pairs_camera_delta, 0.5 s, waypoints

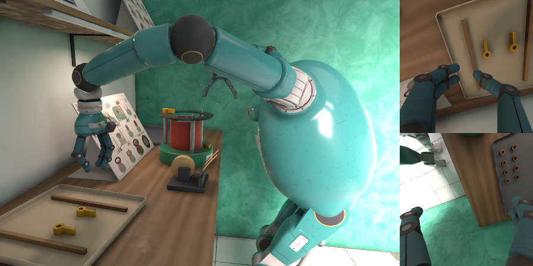R 103 -192 1327, -3 97 24, -91 -12 39, 126, tips 0 -86 139, 12 85 140, -12 84 140. L -290 86 701, -3 97 25, -52 20 -83, 23, tips 0 21 145, 12 -20 147, -12 -20 147. Base. Camera 386, 4 -97 -24

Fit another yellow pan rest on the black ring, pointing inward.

R: position x=+0 y=-1 z=+0 thumb thumb_x=+0 thumb_y=+0 thumb_z=+0 index index_x=+0 index_y=+0 index_z=+0 middle middle_x=+0 middle_y=+0 middle_z=+0 | L: position x=-38 y=+93 z=-119 rotation rx=+0.7 ry=-21.3 rz=-5.1 grip=-1 thumb thumb_x=+0 thumb_y=+0 thumb_z=+0 index index_x=+0 index_y=+0 index_z=+0 middle middle_x=+0 middle_y=+0 middle_z=+0
